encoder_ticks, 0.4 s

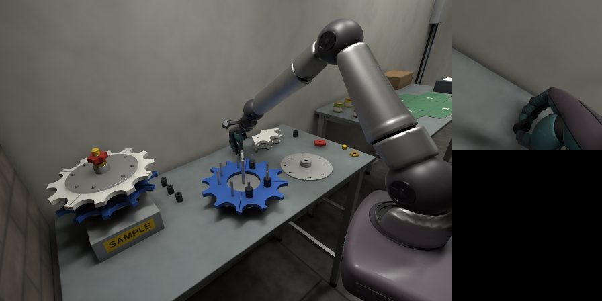R joints 29 46 15 85 -45 17 41, 660 -202 878, 0 0 -100, 91 -41 0, 14, tips 15 31 124, 23 60 125, 6 60 125, -10 41 57, -21 40 52. Torso joints 645. Base. Camera 112 516 1374, 57 -67 -48, -79 -61 -8
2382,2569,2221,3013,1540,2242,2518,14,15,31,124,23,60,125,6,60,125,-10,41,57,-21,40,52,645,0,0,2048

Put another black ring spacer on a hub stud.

2410,2487,2277,3040,1581,2308,2478,0,16,42,121,23,55,124,6,54,123,-11,42,56,-22,42,51,645,0,0,2048
